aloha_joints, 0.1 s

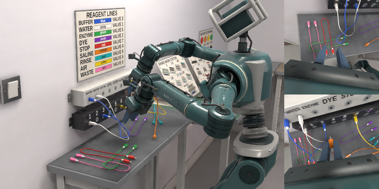R joints 106 -16 -91 69 76 -88 85, 479 177 1089, 50 1 -87, 1 -100 -1, 12. L joints 120 110 -107 130 89 -69 3, 368 396 1040, 55 -20 -81, -33 -94 1, 31. Torso joints 405. Base. Camera -285 1601 1516, 43 -86 -26, -90 -45 1
[2.096, 1.914, -1.870, 2.271, 1.551, -1.212, 0.046, 0.28, 1.849, -0.285, -1.580, 1.204, 1.330, -1.530, 1.490, 0.11, 0.405, 0.000, 0.000, 0.000]

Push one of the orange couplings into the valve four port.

[2.097, 1.913, -1.870, 2.271, 1.550, -1.211, 0.046, 0.28, 1.764, -0.266, -1.661, 1.252, 1.234, -1.465, 1.543, 0.00, 0.405, 0.000, 0.000, 0.000]
